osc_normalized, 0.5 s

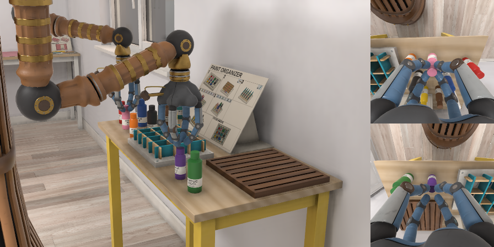R 457 -139 949, 0 0 -100, 65 76 0, 23, tips 0 -21 179, 21 0 178, 0 22 179, -21 0 179. L 420 398 929, 1 0 -100, -74 67 0, 20, tips 0 20 178, 20 0 178, 0 -20 179, -20 0 178. Base. Camera 21 -1302 1351, 35 90 -27, 93 -36 0

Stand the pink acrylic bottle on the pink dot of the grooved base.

[0.000, 0.000, 0.000, 0.000, 0.000, 0.000, 0.76, 0.000, 0.000, 0.000, 0.000, 0.000, 0.000, 0.000, 0.000, 0.000, 0.000, 0.000, 0.000, 0.206, -0.250, 0.560, 0.005, 0.011, 0.014, 0.94, 0.000, 0.000, 0.000, 0.007, 0.000, 0.005, 0.000, 0.000, 0.000, 0.000, 0.000, 0.000, 0.000, 0.000, 0.000]
